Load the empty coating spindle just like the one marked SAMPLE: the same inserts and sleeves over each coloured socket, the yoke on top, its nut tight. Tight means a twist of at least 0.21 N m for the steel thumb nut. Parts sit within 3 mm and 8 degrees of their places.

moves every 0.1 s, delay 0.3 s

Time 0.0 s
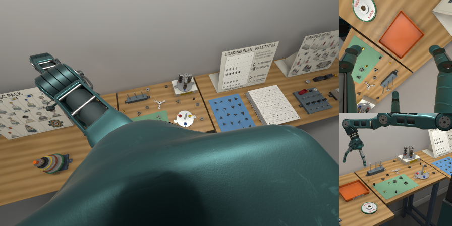C567 R390649325500600500462500593148t500416653i573542653m427542653e430571300 E476566

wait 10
R499500500
R495502501502498502500
R489505501504495504500
R481507502506492506500
R475510501507489508500e498529487
R472510499509487510500e496531486
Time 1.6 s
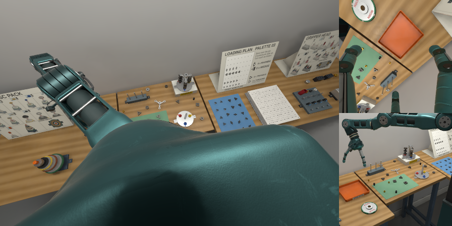C567 R389650325499600501461498592148t500416653i573542653m427542653e430572299 E476566

R470509498510486511500e498530483
R472507496510486511500e499530483
R475506494510486510500e501530483
R479503493509488509500
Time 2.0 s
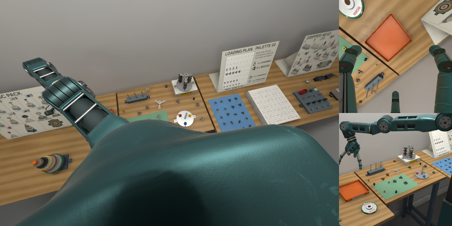C567 R379653326487599511449484584148t500416653i573542653m427542653e428581295 E476566

R484501493507491507500
R489500495505494505500
R494500498503496503500
hold
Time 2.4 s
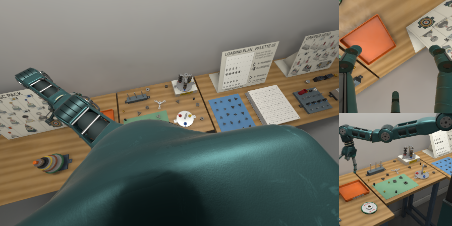C567 R367655324470593520437465569148t500416653i573542653m427542653e428593288 E476566

hold
R501500500
hold
R499500497501498500500t500504500i496498500m504498500
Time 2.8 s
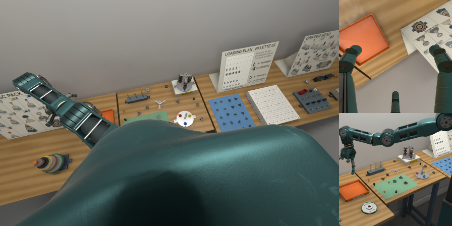C567 R364655323464591523434458563148t500416653i573542653m427542653e429597285 E476566

R496502492504491500500t500510500i492495500m508495500
R493504488506485499500t500511500i490494500m510494500
R492504485507483499500t500510500i491495500m509495500
R493503485507483499500t500507500i491495500m509495500
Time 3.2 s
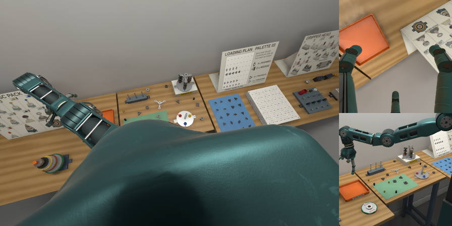C567 R364655323464590523434458562148t500417653i572541653m428541653e429598285 E476566

R495503485506482498500t500505500i491495500m509495500
R496503486506482497500t500505500i491495500m509495500
R497503486506482497500t500506500i491495500m509495500
R497504485506483497500t500508500i490494500m510495500
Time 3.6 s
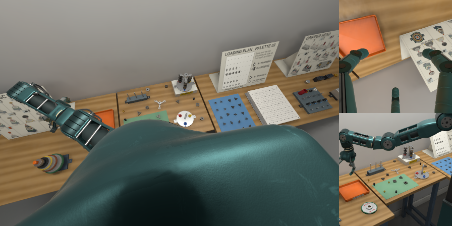C567 R361657317460589522421454540121t500431653i559534653m441534653e428601280 E476566

R498504484506483497500t500508500i490494500m510494500
R499503484506483496500t500508499i490494499m510494499
R500503484506483495500t500508500i490494494m510494494
R500503483505482495500t500508500i490494489m510494489
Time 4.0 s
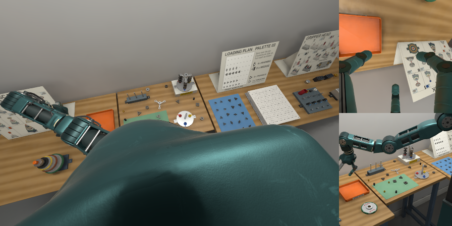C567 R359658311458589519411456514099t500438653i548528653m452528653e427604274 E476566

R501503483505482495500t500510500i489494486m511494486
R502503482505483495500t500512494i490494490m510494490
R503504482505483494500t500512489i491495494m509495494
R503503481504483494500t500511486i492495498m508495498
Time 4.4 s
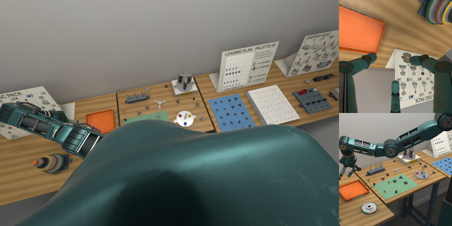C567 R358660304460590516409462486070t500449653i534520647m466520647e427607269 E476566

R503504479504483493500t500511490i495497499m505497499
R504504479504483493500t500509495i497498500m503498500
R505503478504483493500t500507498
R506503477503483493500t500505499
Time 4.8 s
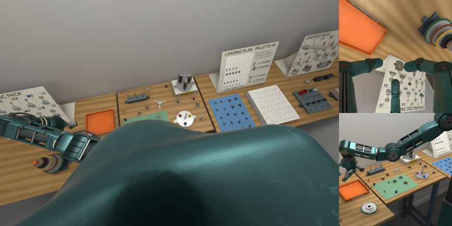C567 R359661296464593512413471460042t500465642i522513637m477513637e427611263 E476566

R507504475503483493500t500504500
R507504474502483493500t500503500
R508504474502483492500
R508504473502483493500
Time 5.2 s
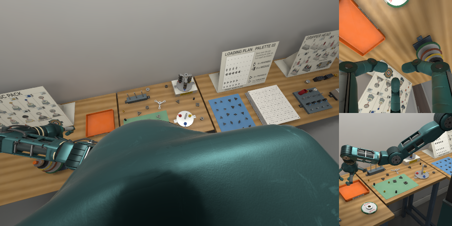C567 R361663286472596508423483438030t500475636i520511636m480511636e428614257 E476566

R509505472501483493500
R510505471501483492500
R511504470501482492500
R512505469500482493500
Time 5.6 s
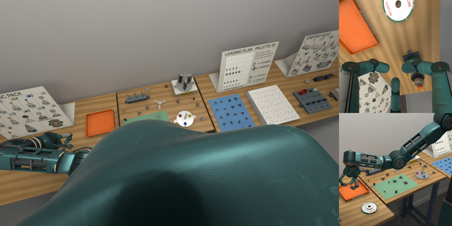C567 R364665274481598505440493420028t500478636i519511636m480511636e430617250 E476566

R512505469499483493500
R512505469499483493500
R510504471500483494500
R506504473500482496500
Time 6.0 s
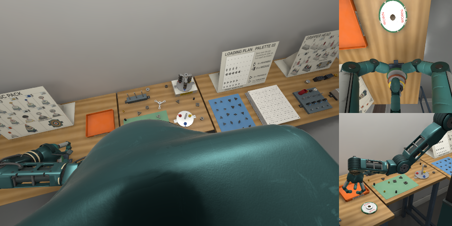C567 R369667261491600502463499407028t500478636i519511636m480511636e433620244 E476566

R502504474499481498500
R500504475499481500500
R500504476500481500500
R500504476500481500500
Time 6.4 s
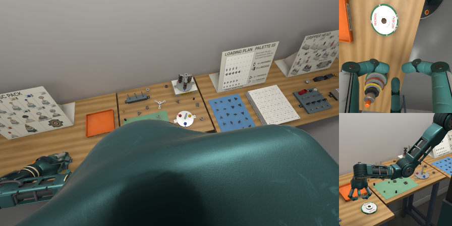C567 R373669249499600501488501401028t500478636i519511636m480511636e436623237 E476566

R500504475500481500500
R501503479500485501500
R501502488499492501500
hold
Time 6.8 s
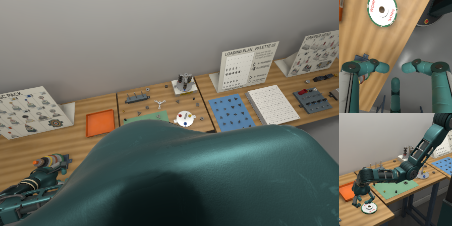C567 R373671238500600500517500401028t500478636i519511636m480511636e439625233 E476566

R500499501500500500500
hold
hold
B500500498
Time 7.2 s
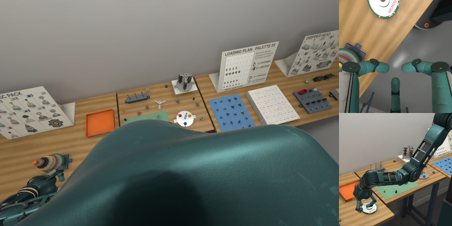C567 R373671232499600500531500405028t500478636i519511636m480511636e441627231 E476566

B501500489
R500500500 B502500474
B502500459
R500500502 B503500447
